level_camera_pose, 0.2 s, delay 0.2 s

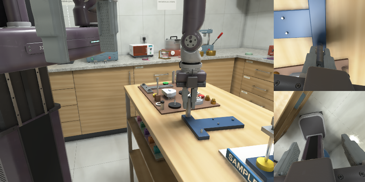R -69 22 254, 0 100 0, -44 0 -90, 94. L 178 264 597, 1 100 0, -99 1 12, 17. Base. Camera 1187, -1 33 95, 100 3 0
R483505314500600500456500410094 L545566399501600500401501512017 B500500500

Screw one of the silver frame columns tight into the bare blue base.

L545566399501600500442501582000
